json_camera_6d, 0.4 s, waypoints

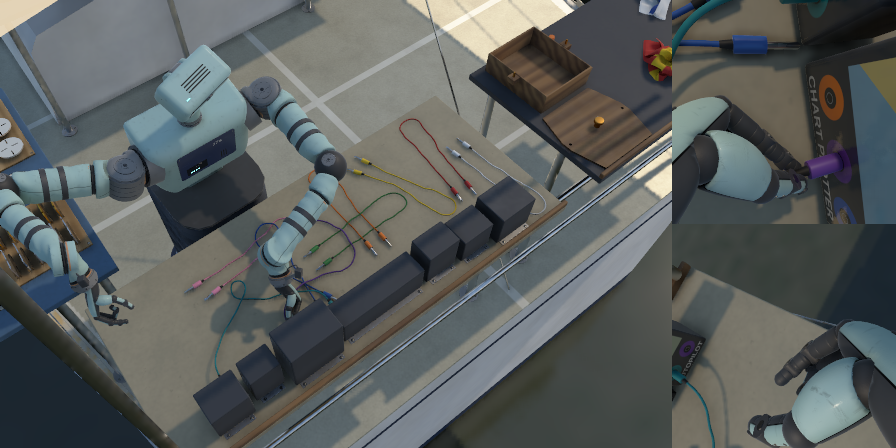R -514 220 1552, 88 29 37, -42 85 31, 18, tips 13 18 105, 13 61 105, 5 37 62. L -123 271 1717, -7 97 -22, -40 -23 -89, 0, tips 11 -34 105, 13 -47 106, 5 -37 53. Base. Camera 1628, -3 -54 -84
{"right": {"position": [-0.514, 0.220, 1.552], "rotation": [0.227, 0.429, -0.874, -0.417, 0.854, 0.311], "gripper": 0.018, "thumb": [0.013, 0.018, 0.105], "index": [0.013, 0.061, 0.105], "middle": [0.005, 0.037, 0.062]}, "left": {"position": [-0.123, 0.271, 1.717], "rotation": [0.913, -0.031, -0.406, -0.402, -0.229, -0.886], "gripper": 0.000, "thumb": [0.011, -0.034, 0.105], "index": [0.013, -0.047, 0.106], "middle": [0.005, -0.037, 0.053]}, "base": [0.000, 0.000, 0.000]}

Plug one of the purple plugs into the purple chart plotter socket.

{"right": {"position": [-0.514, 0.221, 1.552], "rotation": [0.227, 0.429, -0.874, -0.418, 0.854, 0.310], "gripper": 0.019, "thumb": [0.013, 0.018, 0.105], "index": [0.013, 0.061, 0.106], "middle": [0.005, 0.037, 0.062]}, "left": {"position": [-0.116, 0.280, 1.712], "rotation": [0.913, -0.035, -0.406, -0.403, -0.230, -0.886], "gripper": 0.000, "thumb": [0.014, -0.047, 0.100], "index": [0.016, -0.033, 0.101], "middle": [0.005, -0.038, 0.053]}, "base": [0.000, 0.000, 0.000]}
